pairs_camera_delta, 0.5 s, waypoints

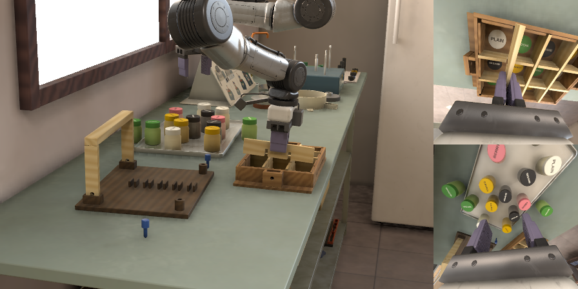R -61 -206 2021, -2 96 27, 86 -12 50, 59. L 148 4 1713, -7 96 28, 26 -25 93, 5. Base. Camera 539, 2 -96 -27

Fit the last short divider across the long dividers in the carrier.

R: position x=+0 y=+0 z=+0 | L: position x=+3 y=+10 z=+3 grip=-5 | base forward=+0 left=+0 turn_left=+0.0
